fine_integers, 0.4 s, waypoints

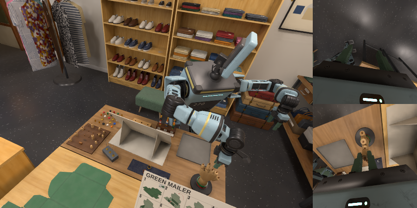R 573 -200 1020, -3 -4 -100, 77 -64 0, 16. L 388 392 1014, 1 0 -100, 93 -37 1, 71. Base. Camera 884 -680 1703, -75 28 -60, 27 96 10
57264,-19958,102019,28228,13226,-748,1615,38843,39222,101407,25999,17548,103,7072,0,0,0

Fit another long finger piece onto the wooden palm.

57180,-19983,100098,28203,13212,-619,17,38854,39213,101409,26001,17548,102,7072,-4,-23,-2
